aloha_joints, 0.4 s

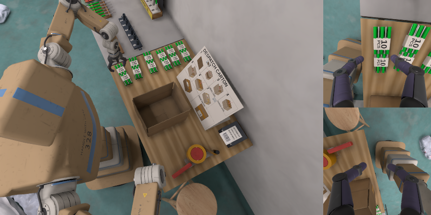R joints 121 36 -118 124 -70 20 -5, 308 -253 238, -9 0 -100, -100 0 9, 49, tips 0 -33 146, 0 32 147. L joints 101 81 -128 120 -64 -13 -34, 235 455 87, 0 0 -100, 94 35 0, 63, tips 0 40 146, 0 -40 147. Torso joints 535. Base. Camera 323 -250 1133, 11 33 -94, 97 -22 4
[1.755, 1.416, -2.232, 2.101, -1.124, -0.221, -0.591, 0.50, 0.000, 0.040, 0.146, 0.000, -0.040, 0.147, 2.111, 0.631, -2.055, 2.165, -1.213, 0.347, -0.095, 0.39, 0.000, -0.033, 0.146, 0.000, 0.032, 0.147, 0.535, 0.000, 0.000, 0.000]

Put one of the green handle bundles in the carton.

[1.754, 1.416, -2.233, 2.099, -1.123, -0.220, -0.592, 0.50, 0.000, 0.040, 0.146, 0.000, -0.040, 0.147, 2.110, 0.628, -2.056, 2.161, -1.214, 0.348, -0.097, 0.39, 0.000, -0.032, 0.146, 0.000, 0.032, 0.147, 0.535, -0.006, 0.001, -0.037]
